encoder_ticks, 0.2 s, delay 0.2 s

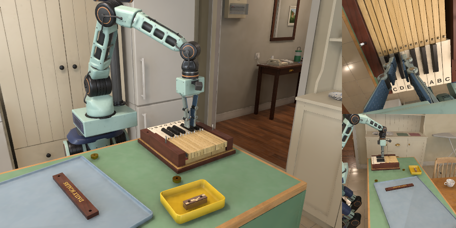R joints -1 25 33 98 -14 62 38, 464 225 98, 0 2 -100, 0 -100 -2, 17. Torso joints 303. Base. Camera 1254 -379 472, -79 52 -32, 55 84 0
2035,2330,2425,3158,1890,2749,2484,17,303,0,0,2048

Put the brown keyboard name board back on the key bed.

2175,2264,2422,3176,1936,2792,2307,48,303,0,0,2048
